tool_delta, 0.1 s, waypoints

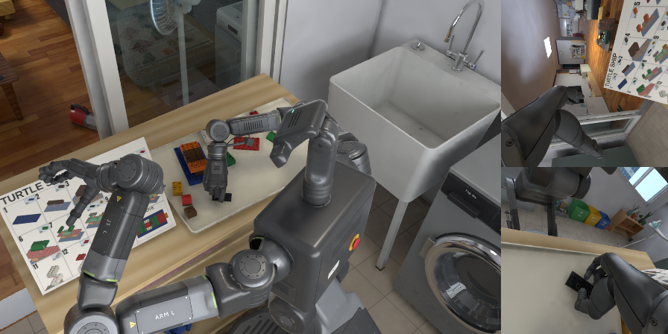R -49 1187 1021, 0 100 0, -1 0 -100, 11, tips 18 28 107, 18 63 109, 7 45 63, -10 43 56, -22 41 51. L -372 789 656, -71 63 -33, 52 15 -84, 96, tips 15 12 123, 21 -106 124, 4 -106 125, -13 -107 122, -28 -104 102. Base. Camera 1201, 3 72 70, 100 -4 0

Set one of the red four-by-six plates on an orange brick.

R500500485500500500505t499498499i500505499m500500506r500499504l500500503 L500501499500500500500 B500500500
